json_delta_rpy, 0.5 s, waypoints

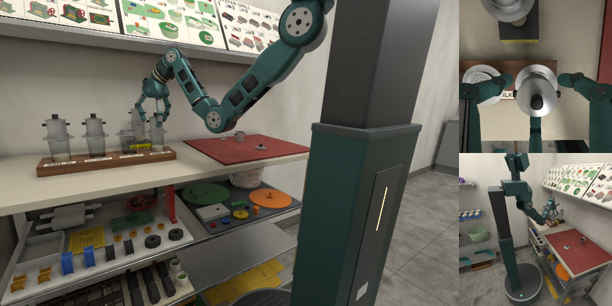R 543 257 157, 24 -1 -97, -52 -84 -12, 74, tips 0 -46 152, 39 23 153, -39 23 152. Base. Camera -342 496 266, 80 -54 -26, -55 -84 3

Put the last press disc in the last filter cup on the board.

{"arm": {"position": {"x": 0.9, "y": -23.4, "z": 53.0}, "rotation": {"roll": 0.0, "pitch": 0.8, "yaw": -2.3}, "grip": 0.43, "thumb": {"thumb_x": 0.0, "thumb_y": 7.9, "thumb_z": 0.0}, "index": {"index_x": -6.5, "index_y": -4.0, "index_z": 0.0}, "middle": {"middle_x": 6.5, "middle_y": -3.5, "middle_z": 0.0}}}
